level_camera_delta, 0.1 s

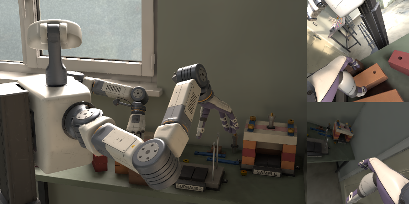R 194 523 1356, 0 100 0, 85 0 53, 96, tips 15 -12 123, 21 106 124, 4 106 125, -13 107 122, -28 104 102. L -87 775 1833, 0 100 0, 14 0 99, 62, tips 15 -8 124, 23 -85 125, 6 -85 126, -10 -40 66, -22 -39 59. Base. Camera 896, 0 30 95, 100 0 0

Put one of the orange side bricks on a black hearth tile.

R500500500t500500500 L505512497499504500499t500500500m500500500r500500499l500500500 B500500500
